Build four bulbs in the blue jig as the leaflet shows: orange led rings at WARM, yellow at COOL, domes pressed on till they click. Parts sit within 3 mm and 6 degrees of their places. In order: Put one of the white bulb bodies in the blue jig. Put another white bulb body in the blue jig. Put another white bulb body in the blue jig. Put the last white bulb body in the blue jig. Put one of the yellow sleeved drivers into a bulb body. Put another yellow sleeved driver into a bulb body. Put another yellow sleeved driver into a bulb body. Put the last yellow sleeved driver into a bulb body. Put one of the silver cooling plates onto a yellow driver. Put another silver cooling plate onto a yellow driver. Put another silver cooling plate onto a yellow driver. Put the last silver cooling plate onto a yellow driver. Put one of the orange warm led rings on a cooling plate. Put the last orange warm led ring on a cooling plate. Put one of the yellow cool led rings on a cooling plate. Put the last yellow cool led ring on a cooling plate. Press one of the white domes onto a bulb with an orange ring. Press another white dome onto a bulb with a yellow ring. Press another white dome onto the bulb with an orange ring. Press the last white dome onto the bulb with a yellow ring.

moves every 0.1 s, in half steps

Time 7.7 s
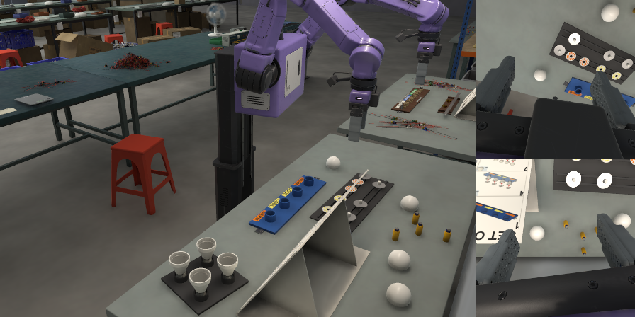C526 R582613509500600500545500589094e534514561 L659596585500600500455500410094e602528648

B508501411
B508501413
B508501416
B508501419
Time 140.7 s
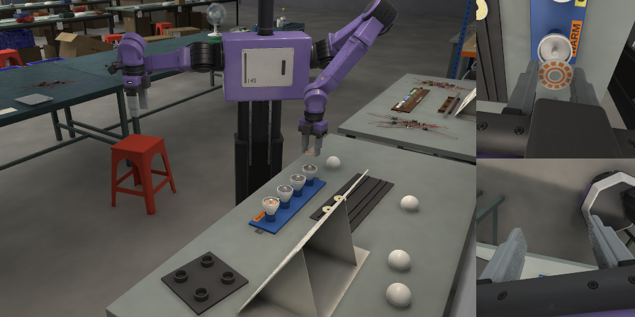C526 R417618576500600500517500599075e397594652 L569662583500600500424500565041e620542597

hold
L498514498e498512489
L498528498e490520480
L498546498500500498500e480530468
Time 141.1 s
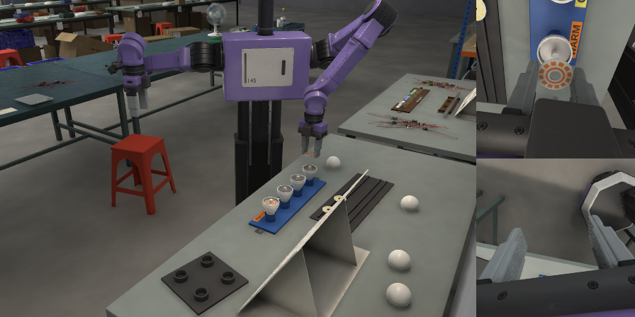C526 R416618576500600500517500599075e397594652 L569664583500600500424500565041e620543596

L500556498
L500554498
L500542500
L500530500
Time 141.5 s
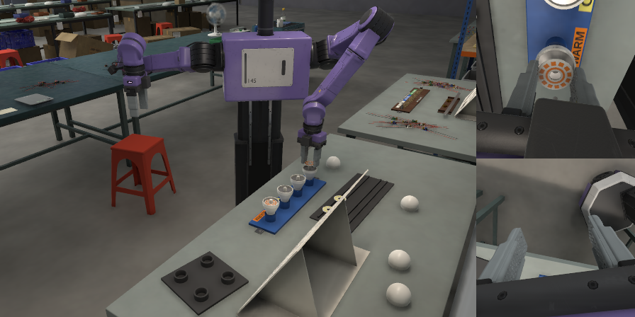C526 R417618576500600500517500599075e397594652 L569674583501600500424500565041e615549590

L500522500
L502514500
hold
L500502500
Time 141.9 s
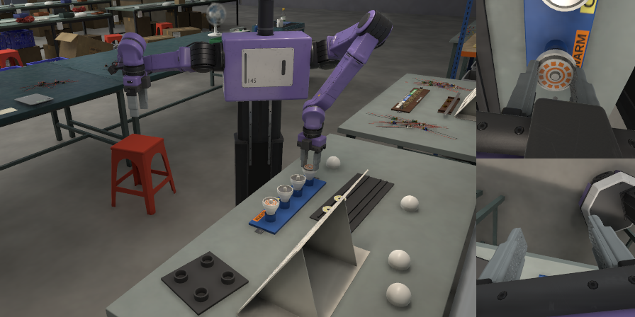C526 R417618576500600500517500599075e397594652 L569677583500600500424500565041e614551588

hold
hold
L500500500500500500510
L500500500500500500508
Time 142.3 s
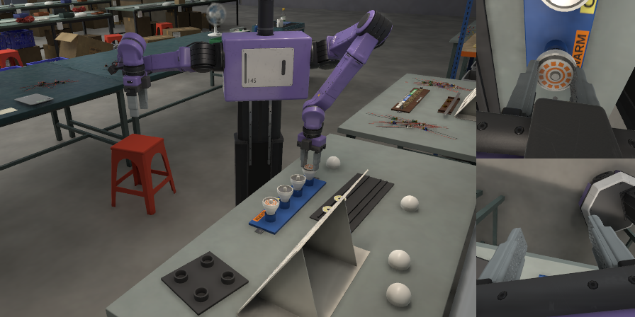C526 R417618576500600500517500599075e397594652 L569677583500600500424500565051e614551588

hold
hold
L500498500
L500482498
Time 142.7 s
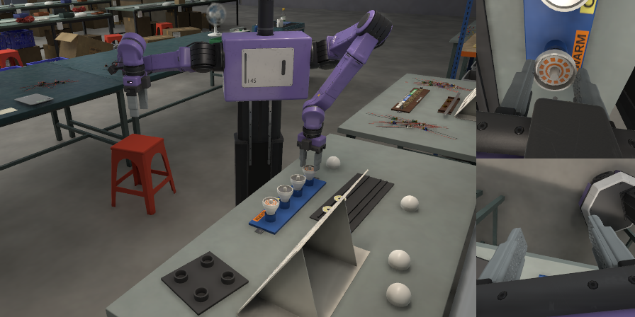C526 R417618576500600500517500599075e397594652 L569677583501600500424500565049e614551588

L501464496
L505452487e529472528
L510452471
L519468445
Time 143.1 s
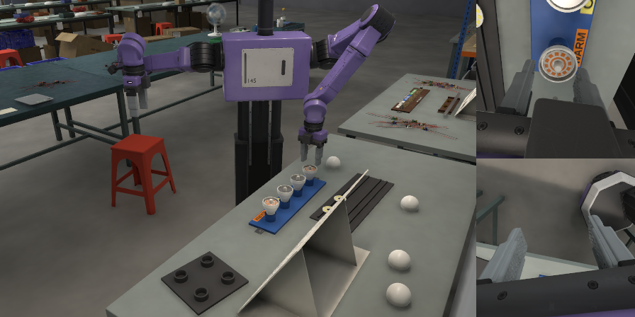C526 R416618576500600500517500599075e397594652 L569669580501600500424501565049e618547592

L526486418500498500513
L531512396e527538489
L533528386500498500500e521556478
L531542384
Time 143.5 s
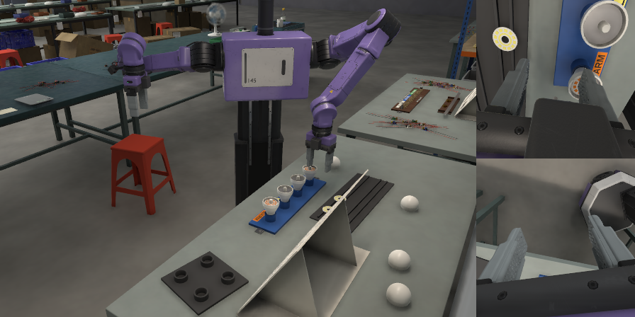C526 R417618576500600500517500599075e397594652 L574669563500600500423500564062e623552592

L527548385500498500500
L517552391
L508550398498496502500e480572466
L502538417e483560474
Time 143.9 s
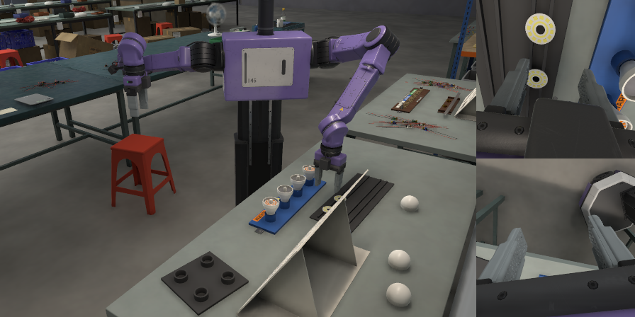C526 R417618576500600500517500599075e397594652 L577678543500600501423499563062e620565585

L503526442e487544483
L502512468498500500500
hold
hold
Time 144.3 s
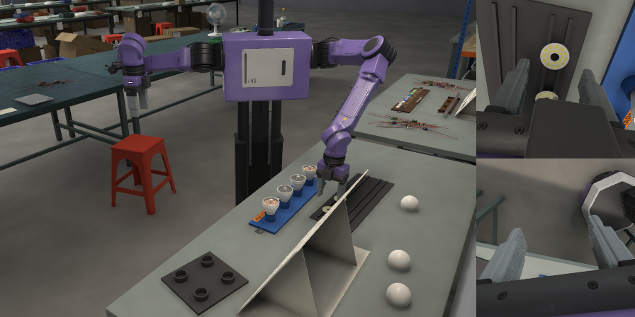C526 R417618576500600500517500599075e397594652 L578682536500600501422500563062e618571583

hold
hold
L500518498500500500490
L502536498
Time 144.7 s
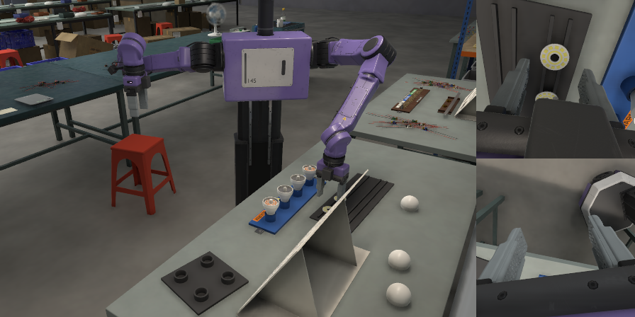C526 R417618576500600500517500599075e397594652 L578682535500600500422500563052e618571583

L502552500500498500500
L502554500
L500546500
L500534500
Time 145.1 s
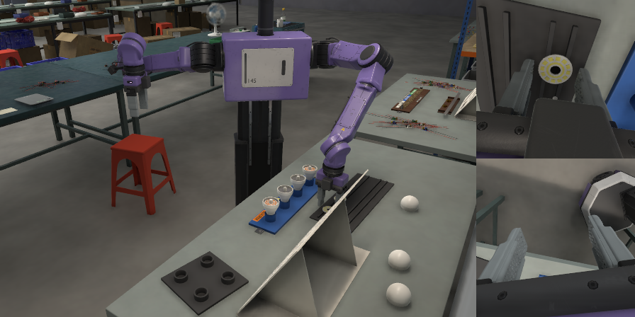C526 R417618576500600500517500599075e397594652 L578692535500600500422500562052e616577581

L500518500
hold
hold
hold
L500500500500500500484
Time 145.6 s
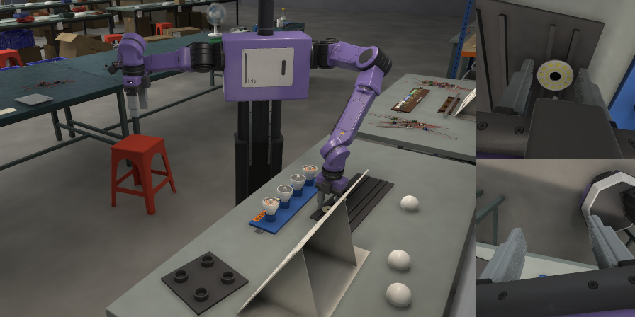C526 R417618576500600500517500599075e397594652 L578694535500600500422500562052e615578580

hold
hold
hold
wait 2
L500482502
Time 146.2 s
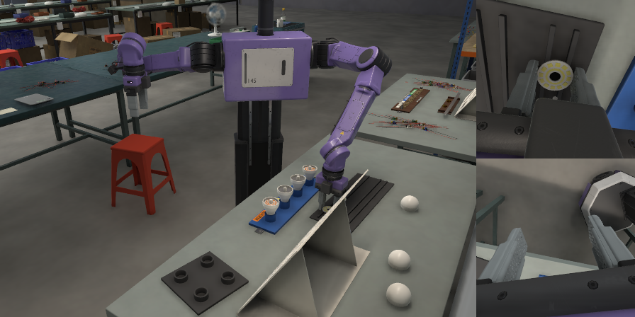C526 R417618576500600500517500599075e397594652 L578694535500600500422500562042e615579580

L498460502e511474506
L487428504e514454511
L470410508e506438513
L442408515e486438507
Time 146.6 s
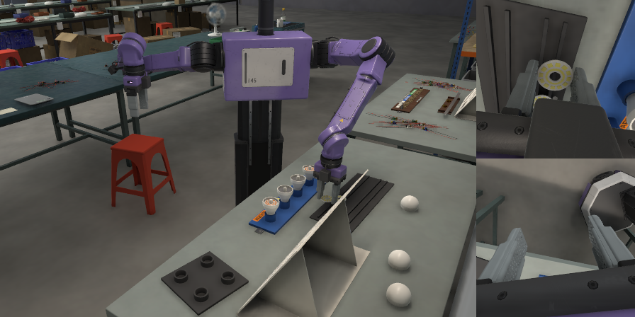C526 R417618576500600500517500599075e397594652 L575681536500600500422500562042e617571582

L416418522500502498500e467444502
L397432527
L387442527
L387450525
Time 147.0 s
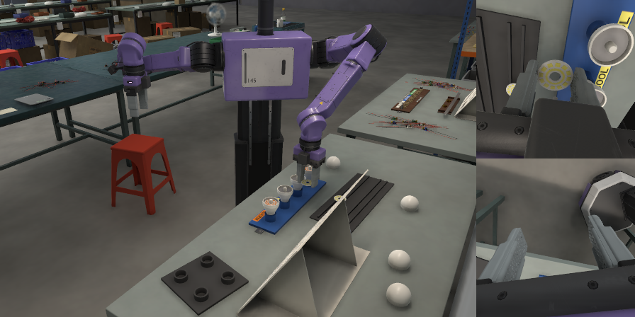C526 R416618576500600500517500599075e397594652 L556669541501600500422501563042e609562582

L392456522
L415464516e450486496
L439474510
L468486506
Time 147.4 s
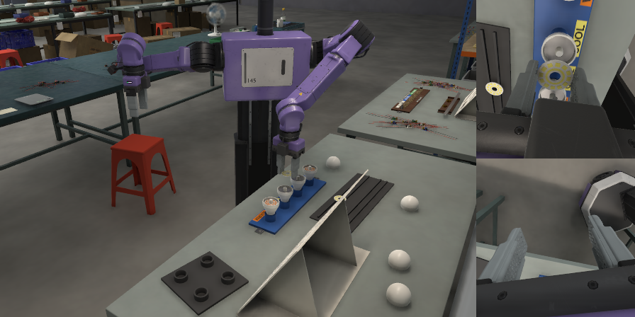C526 R416618576500600500517500599075e397594652 L542663544501600500422501563042e598558581

hold
hold
hold
hold
L500512498
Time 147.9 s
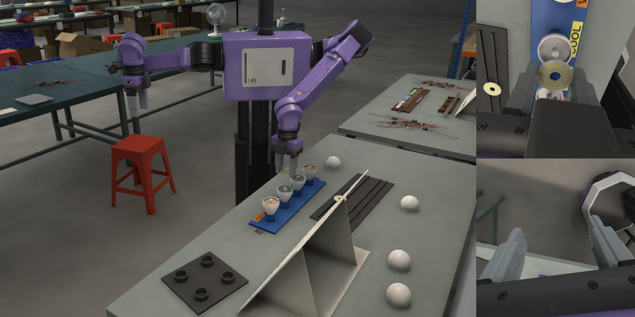C526 R417618576500600500517500599075e397594652 L541662544500600500422500563042e597558581

L501528496
L499546496500500502500
L499556496
L500552498
